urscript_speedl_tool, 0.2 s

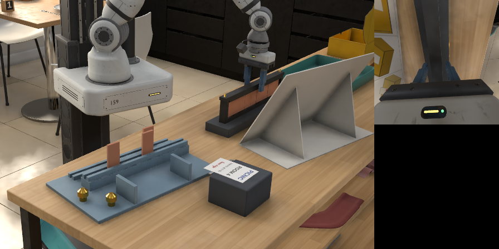R 247 622 1761, -1 100 0, -79 0 62, 46. Base. Camera 732, 2 40 92, 100 -4 0

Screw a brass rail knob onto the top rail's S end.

speedl(in_tool([0.005, -0.002, -0.098, 0.00, 0.00, 0.00]), a=5)
rq_move(149)
set_base([0.000, 0.000, 0.00])
